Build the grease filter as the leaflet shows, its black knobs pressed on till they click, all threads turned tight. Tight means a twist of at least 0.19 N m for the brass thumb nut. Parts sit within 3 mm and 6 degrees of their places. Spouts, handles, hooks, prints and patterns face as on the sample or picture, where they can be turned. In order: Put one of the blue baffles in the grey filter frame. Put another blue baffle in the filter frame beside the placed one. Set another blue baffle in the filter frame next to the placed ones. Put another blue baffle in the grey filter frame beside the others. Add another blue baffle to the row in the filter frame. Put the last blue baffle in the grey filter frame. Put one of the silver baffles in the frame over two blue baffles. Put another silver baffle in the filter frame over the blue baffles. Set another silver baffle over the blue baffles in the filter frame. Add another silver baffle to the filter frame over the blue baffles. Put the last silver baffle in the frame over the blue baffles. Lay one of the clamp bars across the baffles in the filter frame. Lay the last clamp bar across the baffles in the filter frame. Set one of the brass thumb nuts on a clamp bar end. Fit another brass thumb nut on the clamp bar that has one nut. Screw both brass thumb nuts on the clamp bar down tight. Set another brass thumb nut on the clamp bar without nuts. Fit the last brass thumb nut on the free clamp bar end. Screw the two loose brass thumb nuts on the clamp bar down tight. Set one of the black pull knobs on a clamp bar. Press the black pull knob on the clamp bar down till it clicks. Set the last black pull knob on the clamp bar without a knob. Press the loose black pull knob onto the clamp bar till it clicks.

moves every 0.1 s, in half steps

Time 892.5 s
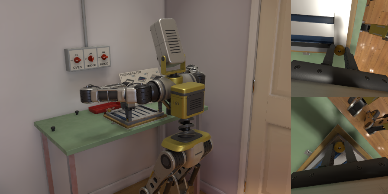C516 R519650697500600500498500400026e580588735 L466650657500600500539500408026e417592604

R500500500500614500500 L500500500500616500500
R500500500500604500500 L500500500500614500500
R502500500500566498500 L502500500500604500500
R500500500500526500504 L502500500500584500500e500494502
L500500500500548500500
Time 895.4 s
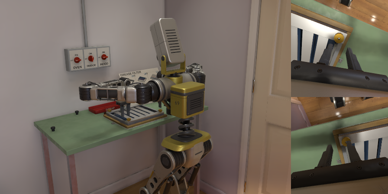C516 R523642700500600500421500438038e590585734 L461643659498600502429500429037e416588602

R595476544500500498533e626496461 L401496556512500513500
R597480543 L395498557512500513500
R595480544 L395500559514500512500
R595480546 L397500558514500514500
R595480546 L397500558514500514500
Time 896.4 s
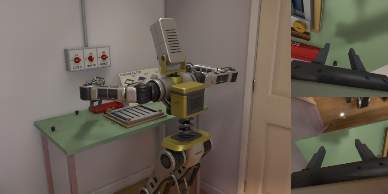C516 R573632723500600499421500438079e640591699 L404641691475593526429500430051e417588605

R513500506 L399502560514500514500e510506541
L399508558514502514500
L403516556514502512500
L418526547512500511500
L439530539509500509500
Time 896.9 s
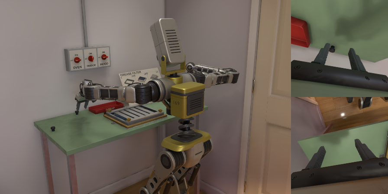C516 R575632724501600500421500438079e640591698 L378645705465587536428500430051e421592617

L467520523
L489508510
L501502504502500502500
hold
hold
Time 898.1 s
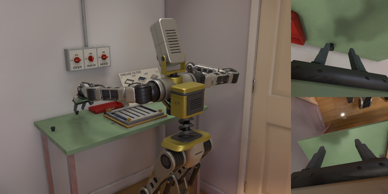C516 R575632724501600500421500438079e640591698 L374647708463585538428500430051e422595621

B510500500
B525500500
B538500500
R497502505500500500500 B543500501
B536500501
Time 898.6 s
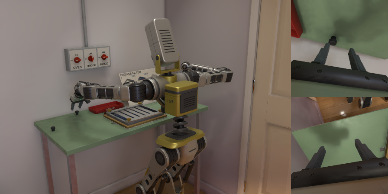C516 R566633735500600500421500438079e632591709 L365647719463585538428500430051e414595631

B521500500
hold
hold
hold
hold
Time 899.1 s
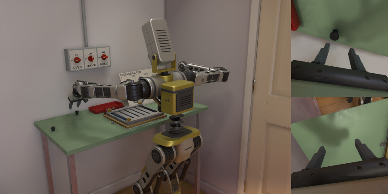C516 R563632739500600500421500438079e628591713 L362647723463585538428500430051e410595636

hold
hold
L512502516500502500500
L520506532500506500500
L518504528
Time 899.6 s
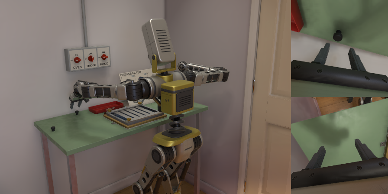C516 R563633739500600500421500438079e628591713 L364648726464585539427500432051e412595638

hold
hold
L500500500
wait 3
L502500498
hold
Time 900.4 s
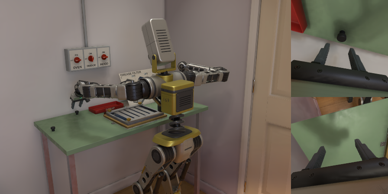C516 R563633739500600500421500438079e628591713 L365648727464585539426500432051e412595639

hold
hold
L498516500
L498530500
L500538500
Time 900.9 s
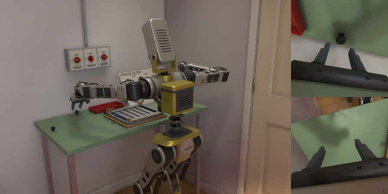C516 R563633739500600500421500438079e628591713 L365650727464585539426500432051e412597639

L500534500
L500530500
L498520500
L500510500
hold
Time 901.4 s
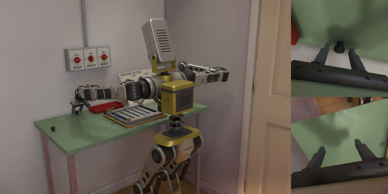C516 R563633739500600500421500438079e628591713 L364657727464585539426500432051e413600640

hold
L500500500500500500460
L500500500500500500460
L500500500500500500460
L500500500500500500490
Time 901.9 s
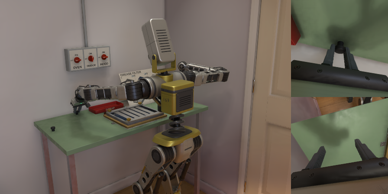C516 R563633739500600500421500438079e628591713 L364657727464585539426500432024e413600640

L500494500500500500490
L500472500500500500490
L504446499
L522428499
L544424500
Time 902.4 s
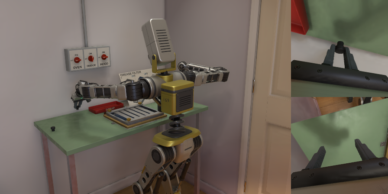C516 R562633739500600500421500438079e628591713 L368646727464585539426500432024e411596638

L573444500e486462472
L593470498
L602486496
L605492498
L605492500
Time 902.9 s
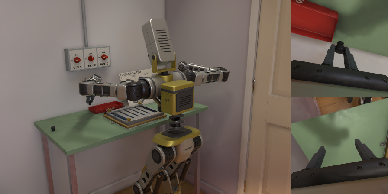C516 R563633739500600500421500438079e628591713 L393639726464585539426500432024e409589633

L607492500
L607492500
L605492498
L605492498e514486528
L605492498
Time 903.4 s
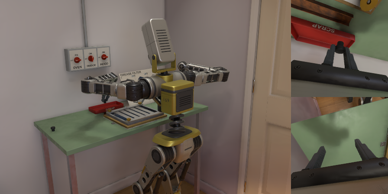C516 R563633739500600500421500438079e628592713 L418636726464585539426500432024e411587638

L605490500
L603492500
L603492498
L601494498
L589496500
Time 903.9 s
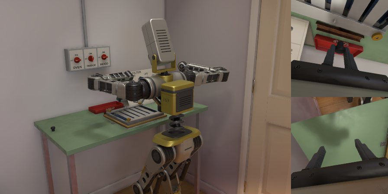C516 R563633739500600500421500438079e628592713 L448634726464585539426500432024e418585650

L570498499
L538500499
L512500500
hold
hold
L500522500
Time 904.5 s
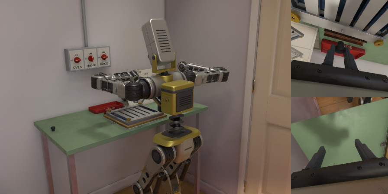C516 R562633739500600500421500438079e628592713 L455634726464585539426500432024e423585655

L502544500
L502546500
L500534500
L500524500
L500518500
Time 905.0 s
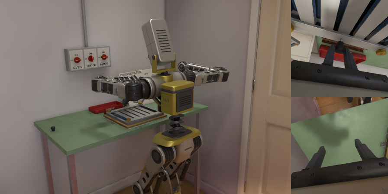C516 R563633739500600500421500438079e628592713 L455643726464585539426500432024e423590655

L500516500
L500518500
L500514500
hold
hold
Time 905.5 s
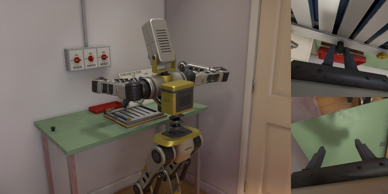C516 R563632739500600500421500438079e628592713 L455646726464585539426500432024e423592655

L500504500500500500514
hold
hold
hold
L500498500495500495500
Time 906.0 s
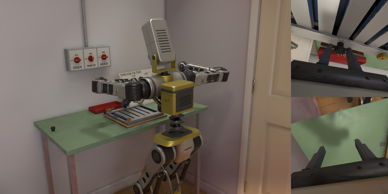C516 R563633739500600500421500438079e628592713 L455647726464585539426500432038e423592655

L502498500488500487500
L500498498481500482500
L500498498477500479500
L502498498475500477500
L504500497473500477500
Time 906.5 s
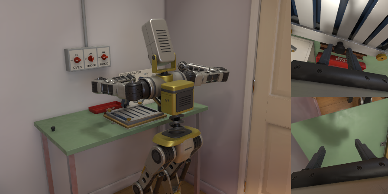C516 R562633739500600500421500438079e628592713 L455646725478595524427500432038e423592655

L504502497475500477500
L502502498475500477500
L502502498477500479500
L502502498481500482500
L502502500488500487500
